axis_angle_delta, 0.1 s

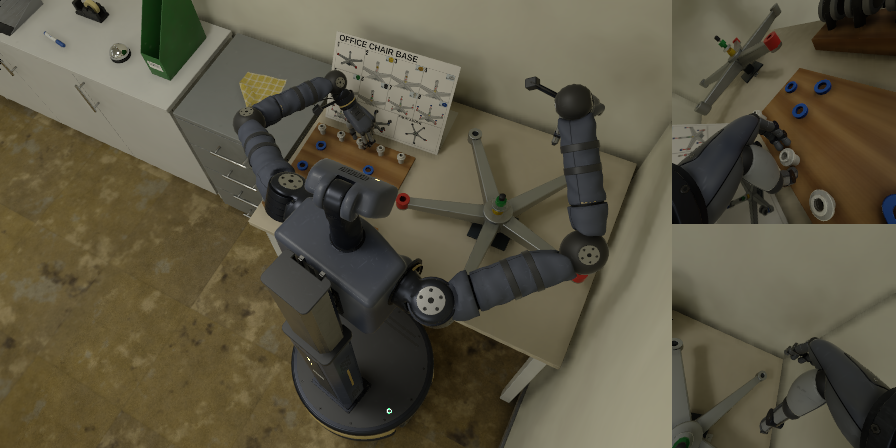R 620 -220 1175, 0 0 -100, 100 0 0, 96, tips 15 -12 123, 21 106 124, 4 106 125, -13 107 122, -28 104 102. L 478 350 805, 0 0 -100, 9 100 0, 34, tips 15 -23 124, 23 -72 125, 6 -71 125, -10 -40 66, -22 -39 60. Base. Camera -302 -423 2300, 29 37 -88, 65 -76 -11

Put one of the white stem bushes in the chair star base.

right position: 0.0 0.0 0.0; thumb: 0.0 0.0 0.0
left position: 0.0 0.0 0.0; rotation: 0.25 -0.85 0.47 0.1; gripper: 3.2; thumb: 0.0 -0.4 0.0; index: 0.0 0.4 0.0; middle: 0.0 0.4 0.0; ring: 0.0 0.0 0.0; little: 0.1 0.0 0.0
base: 0.0 0.0 0.0
